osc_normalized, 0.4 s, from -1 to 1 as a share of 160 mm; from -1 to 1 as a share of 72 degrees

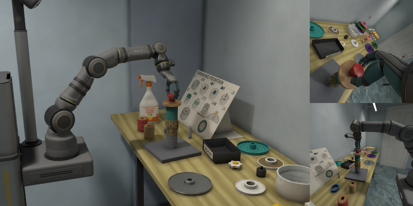R 560 -6 277, 0 0 -100, 17 -98 0, 46, tips 13 10 104, 18 68 105, 3 69 106. Base. Camera -48 -1522 722, 31 91 -28, 94 -33 0

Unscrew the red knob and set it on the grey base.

[0.006, -0.005, -0.004, -0.001, -0.001, 0.005, 0.15, -0.002, 0.052, 0.000, 0.000, -0.045, 0.000, 0.000, -0.055, 0.000, 0.000, 0.000, 0.000]
